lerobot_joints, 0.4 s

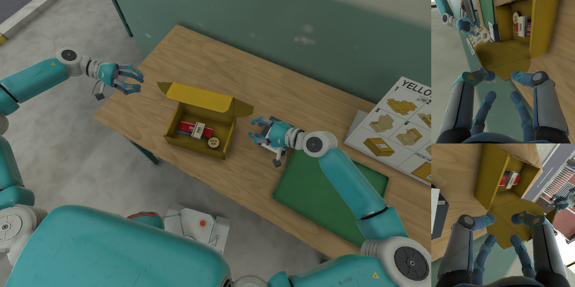R joints 64 77 -60 104 129 -41 -37, 512 -210 990, 29 78 -55, 36 45 82, 39, tips 0 -26 123, 26 0 123, 0 26 123, -26 0 123. L joints 88 71 -92 77 -5 57 121, 566 237 1032, 15 -91 -40, -58 24 -78, 38, tips 0 26 123, 26 0 123, 0 -26 123, -26 0 123. Torso joints 389. Base. Camera 178 -185 1632, 36 14 -92, 27 -96 -4
{"right_j1.pos": 64.3, "right_j2.pos": 77.3, "right_j3.pos": -59.9, "right_j4.pos": 104.4, "right_j5.pos": 128.7, "right_j6.pos": -40.7, "right_j7.pos": -36.6, "right_grip.pos": 31, "right_thumb_x.pos": 0.0, "right_thumb_y.pos": -26.1, "right_thumb_z.pos": 123.4, "right_index_x.pos": 26.1, "right_index_y.pos": 0.0, "right_index_z.pos": 122.9, "right_middle_x.pos": 0.0, "right_middle_y.pos": 26.0, "right_middle_z.pos": 123.0, "right_ring_x.pos": -25.9, "right_ring_y.pos": 0.0, "right_ring_z.pos": 123.0, "left_j1.pos": 87.9, "left_j2.pos": 71.3, "left_j3.pos": -92.4, "left_j4.pos": 76.9, "left_j5.pos": -4.6, "left_j6.pos": 57.1, "left_j7.pos": 121.3, "left_grip.pos": 30, "left_thumb_x.pos": 0.0, "left_thumb_y.pos": 25.8, "left_thumb_z.pos": 123.3, "left_index_x.pos": 25.7, "left_index_y.pos": 0.0, "left_index_z.pos": 123.1, "left_middle_x.pos": 0.0, "left_middle_y.pos": -25.5, "left_middle_z.pos": 123.4, "left_ring_x.pos": -25.8, "left_ring_y.pos": 0.0, "left_ring_z.pos": 123.4, "t1.pos": 388.6, "forward.pos": 0.0, "left.pos": 0.0, "turn_left.pos": 0.0}

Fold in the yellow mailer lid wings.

{"right_j1.pos": 60.1, "right_j2.pos": 71.9, "right_j3.pos": -52.0, "right_j4.pos": 91.0, "right_j5.pos": 142.1, "right_j6.pos": -51.7, "right_j7.pos": -48.9, "right_grip.pos": 31, "right_thumb_x.pos": 0.0, "right_thumb_y.pos": -26.0, "right_thumb_z.pos": 123.0, "right_index_x.pos": 25.9, "right_index_y.pos": 0.0, "right_index_z.pos": 122.9, "right_middle_x.pos": 0.0, "right_middle_y.pos": 25.8, "right_middle_z.pos": 123.0, "right_ring_x.pos": -26.7, "right_ring_y.pos": 0.0, "right_ring_z.pos": 123.0, "left_j1.pos": 90.5, "left_j2.pos": 60.2, "left_j3.pos": -95.2, "left_j4.pos": 59.9, "left_j5.pos": -7.5, "left_j6.pos": 69.5, "left_j7.pos": 126.6, "left_grip.pos": 30, "left_thumb_x.pos": 0.0, "left_thumb_y.pos": 26.2, "left_thumb_z.pos": 123.3, "left_index_x.pos": 25.6, "left_index_y.pos": 0.0, "left_index_z.pos": 123.2, "left_middle_x.pos": 0.0, "left_middle_y.pos": -25.4, "left_middle_z.pos": 123.4, "left_ring_x.pos": -26.2, "left_ring_y.pos": 0.0, "left_ring_z.pos": 123.0, "t1.pos": 388.6, "forward.pos": 0.0, "left.pos": 0.0, "turn_left.pos": 0.0}
